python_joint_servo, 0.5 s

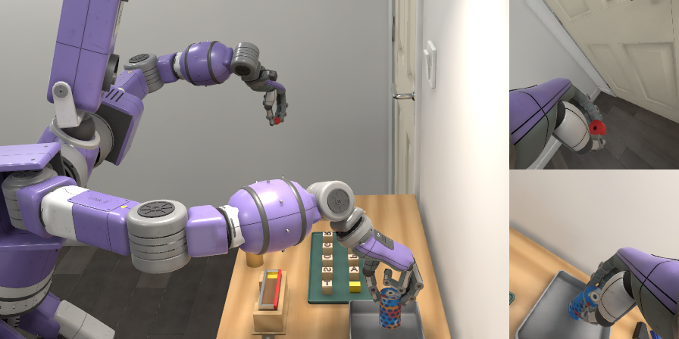R joints 124 37 -93 67 -111 58 -139, 717 -225 92, 0 0 -100, 100 -5 0, 30, tips 15 23 124, 24 68 126, 6 69 126, -10 42 56. L joints 6 97 35 101 61 -87 76, 475 539 171, 0 0 -100, -47 -88 0, 19, tips 15 -29 124, 24 -63 125, 6 -63 126, -10 -43 56. Torso joints 328. Base. Camera 614 -1277 796, -11 91 -39, 99 8 -8
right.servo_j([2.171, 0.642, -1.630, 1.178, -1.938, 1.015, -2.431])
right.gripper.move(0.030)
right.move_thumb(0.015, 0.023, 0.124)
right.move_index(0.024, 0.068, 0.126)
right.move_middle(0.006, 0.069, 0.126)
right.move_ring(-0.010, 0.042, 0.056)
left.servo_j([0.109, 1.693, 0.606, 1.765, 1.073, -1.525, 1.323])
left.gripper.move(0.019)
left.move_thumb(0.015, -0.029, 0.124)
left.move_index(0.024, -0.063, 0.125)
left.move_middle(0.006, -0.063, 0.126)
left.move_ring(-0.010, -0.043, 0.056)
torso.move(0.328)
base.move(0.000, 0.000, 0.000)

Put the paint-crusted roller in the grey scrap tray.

right.servo_j([2.124, 0.639, -1.641, 1.172, -1.971, 0.967, -2.407])
right.gripper.move(0.015)
right.move_thumb(0.016, 0.039, 0.121)
right.move_index(0.023, 0.062, 0.124)
right.move_middle(0.006, 0.061, 0.123)
right.move_ring(-0.010, 0.042, 0.057)
left.gripper.move(0.005)
left.move_thumb(0.017, -0.045, 0.119)
left.move_index(0.022, -0.054, 0.123)
left.move_middle(0.006, -0.055, 0.123)
